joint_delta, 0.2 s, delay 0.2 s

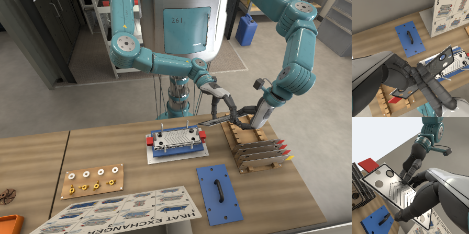R joints 69 8 -109 95 -20 -77 95, 511 69 212, 70 6 -71, 65 35 67, 83, tips 15 -2 125, 24 96 126, 7 96 125. L joints 82 23 -89 56 102 -76 48, 525 108 226, -62 -43 -66, -72 -3 70, 0, tips 15 -43 124, 23 -57 125, 6 -56 124. Torso joints 458. Base. Camera 885 -176 733, -61 11 -79, 16 99 2

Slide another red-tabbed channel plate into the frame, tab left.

R498495485495476488521501t500499500i500500500m500498500 L500500500499500500500500t501486494i499508497m500506497 B500500500
